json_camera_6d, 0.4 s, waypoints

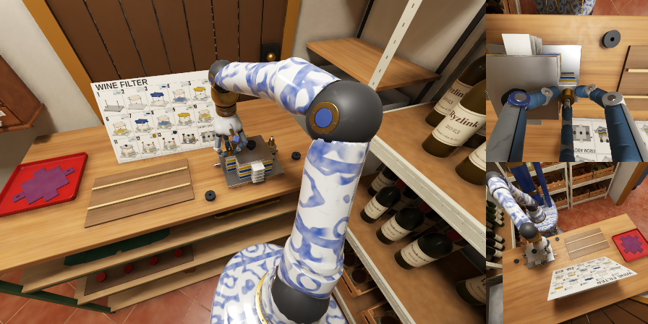R -46 -42 677, 1 69 72, -98 -14 15, 29, tips 0 -22 146, 20 11 146, -19 11 146. Base. Camera 592, 0 -67 -74
{"arm": {"position": [-0.046, -0.042, 0.677], "rotation": [-0.203, 0.712, -0.673, -0.979, -0.137, 0.150], "gripper": 0.029, "thumb": [0.000, -0.022, 0.146], "index": [0.020, 0.011, 0.146], "middle": [-0.019, 0.011, 0.146]}, "base": [0.000, 0.000, 0.000]}

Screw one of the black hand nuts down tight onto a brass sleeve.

{"arm": {"position": [-0.047, -0.065, 0.647], "rotation": [-0.165, 0.717, -0.678, -0.986, -0.109, 0.125], "gripper": 0.037, "thumb": [0.000, -0.026, 0.146], "index": [0.023, 0.013, 0.147], "middle": [-0.024, 0.014, 0.146]}, "base": [0.000, 0.000, 0.000]}
